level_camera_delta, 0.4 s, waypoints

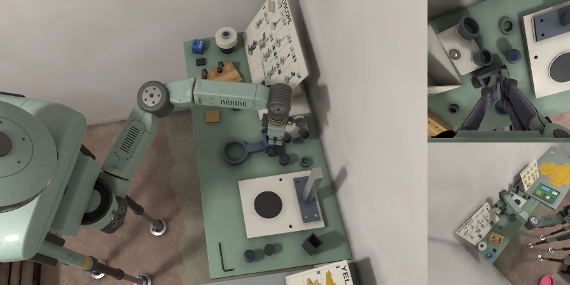R 94 1184 551, 0 100 -3, -17 -3 -98, 5. Base. Camera 1295, -9 90 42, 100 10 0

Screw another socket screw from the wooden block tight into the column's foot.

R549514413499487500499 B500500500
